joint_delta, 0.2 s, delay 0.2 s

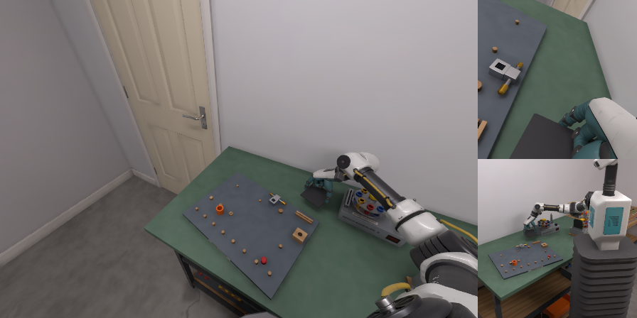R joints 7 61 83 79 -66 -21, 429 -531 931, -12 11 -99, 96 25 -9, 58, tips 15 -2 124, 15 98 126, 7 45 63, -10 43 56, -22 41 51. Torso joints 409. Base. Head -22 38. Camera 75 -39 1524, 72 -29 -62, -38 -93 0

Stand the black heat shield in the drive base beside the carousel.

R449501613256526720485t502521501i501481502m500500500r500499500l500500500 B500500500
